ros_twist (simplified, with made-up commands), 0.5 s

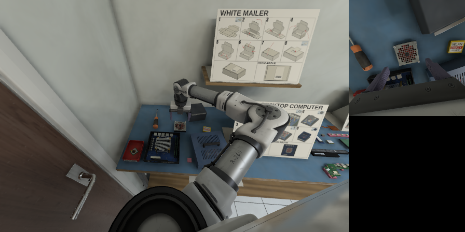R 720 -199 98, 0 0 -100, -34 -94 0, 96. Base. Head -16 45. Camera 248 -23 621, 68 -20 -71, -28 -96 0

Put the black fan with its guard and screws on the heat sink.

twist: {linear: {x: 0.010, y: -0.012, z: -0.073}, angular: {x: 0.01, y: 0.01, z: 0.02}}
gripper: {position: 0.096}
cmd_vel: {linear: {x: 0.000, y: 0.000}, angular: {z: 0.000}}
head: {pan: 0.00, tilt: 0.00}
